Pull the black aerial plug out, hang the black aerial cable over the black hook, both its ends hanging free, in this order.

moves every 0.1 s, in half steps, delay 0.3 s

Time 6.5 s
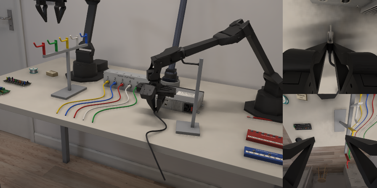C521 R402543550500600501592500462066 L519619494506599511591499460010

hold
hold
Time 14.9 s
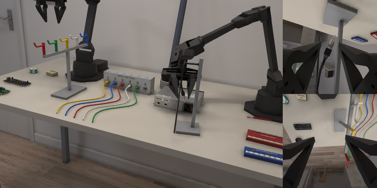C521 R402543550500600501592500462066 L543595475507560420600501509042

L494482526513500502513
L489468551521500505500
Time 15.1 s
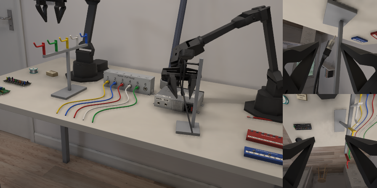C521 R402543550500600501592500462066 L543595475507560420600501509047

L484446572529500507518
L482418585533500511500
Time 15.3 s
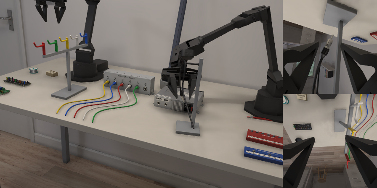C521 R402543550500600501592500462066 L544595476508561421600500509047

L484396584533500514500
L488398570528500514500
